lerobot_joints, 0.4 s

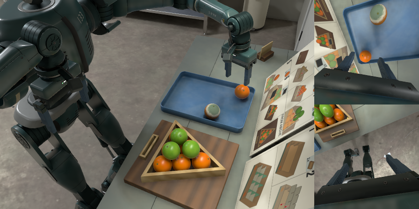R joints 111 54 -76 137 -58 101 -92, 260 -177 278, 0 0 -100, 0 -100 0, 110. L joints 82 54 -80 85 -99 89 -78, 535 336 123, 9 2 -100, -94 32 -8, 69. Torso joints 387. Base. Camera 730 -495 781, -40 61 -69, 86 51 -5
{"right_j1.pos": 111.3, "right_j2.pos": 54.3, "right_j3.pos": -76.0, "right_j4.pos": 137.2, "right_j5.pos": -58.0, "right_j6.pos": 101.0, "right_j7.pos": -92.3, "right_grip.pos": 100, "left_j1.pos": 81.8, "left_j2.pos": 53.7, "left_j3.pos": -80.0, "left_j4.pos": 84.9, "left_j5.pos": -99.0, "left_j6.pos": 88.9, "left_j7.pos": -78.3, "left_grip.pos": 63, "t1.pos": 386.8, "forward.pos": 0.0, "left.pos": 0.0, "turn_left.pos": 0.0}

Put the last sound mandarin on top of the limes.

{"right_j1.pos": 111.3, "right_j2.pos": 54.2, "right_j3.pos": -76.0, "right_j4.pos": 137.2, "right_j5.pos": -58.0, "right_j6.pos": 101.0, "right_j7.pos": -92.3, "right_grip.pos": 100, "left_j1.pos": 78.7, "left_j2.pos": 55.3, "left_j3.pos": -80.5, "left_j4.pos": 80.1, "left_j5.pos": -100.5, "left_j6.pos": 84.0, "left_j7.pos": -84.4, "left_grip.pos": 63, "t1.pos": 386.8, "forward.pos": 0.0, "left.pos": 0.0, "turn_left.pos": 0.0}
